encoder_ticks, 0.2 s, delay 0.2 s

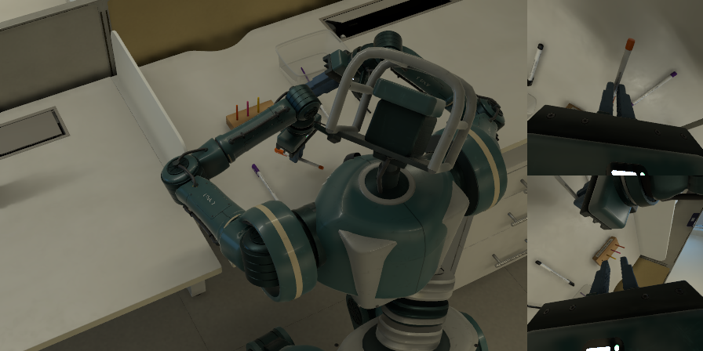R joints 50 44 -29 121 -105 80 -104, 470 -120 190, 43 61 -67, 13 69 71, 20. L joints 74 9 -75 102 67 -101 111, 407 -42 65, 16 -5 -99, -40 91 -11, 8. Torso joints 246. Base. Camera -682 635 1466, 58 -31 -76, -47 -88 0
2613,2546,1714,3429,855,2963,860,20,2888,2154,1189,3208,2811,899,3312,8,246,0,0,2048

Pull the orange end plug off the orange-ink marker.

2652,2480,1646,3533,773,3012,1025,20,2831,2287,1328,3245,2940,898,3533,0,246,0,0,2048
